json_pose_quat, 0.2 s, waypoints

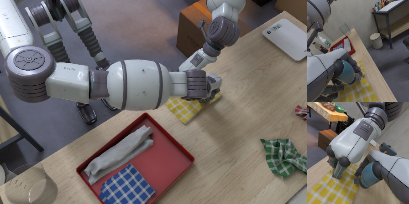R 746 232 911, 0 0 -100, -8 100 1, 0, tips 21 46 154, 29 64 155, 4 65 155. L 659 222 911, 0 0 -100, -8 100 0, 0, tips 20 -53 153, 31 -61 154, 5 -62 154. Base. Camera 1067 -233 1790, -41 29 -87, 58 81 0
{"right": {"position": [0.746, 0.232, 0.911], "rotation": [0.002, 0.042, -0.999, -0.002], "gripper": 0.000, "thumb": [0.021, 0.046, 0.154], "index": [0.029, 0.064, 0.155], "middle": [0.004, 0.065, 0.155]}, "left": {"position": [0.659, 0.222, 0.911], "rotation": [0.002, 0.042, -0.999, -0.001], "gripper": 0.000, "thumb": [0.020, -0.053, 0.153], "index": [0.031, -0.061, 0.154], "middle": [0.005, -0.062, 0.154]}, "base": [0.000, 0.000, 0.000]}

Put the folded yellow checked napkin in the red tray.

{"right": {"position": [0.746, 0.232, 0.928], "thumb": [0.025, 0.083, 0.137], "index": [0.029, 0.039, 0.144], "middle": [0.007, 0.052, 0.148]}, "left": {"position": [0.659, 0.222, 0.927], "thumb": [0.026, -0.085, 0.138], "index": [0.028, -0.040, 0.144], "middle": [0.007, -0.052, 0.148]}}
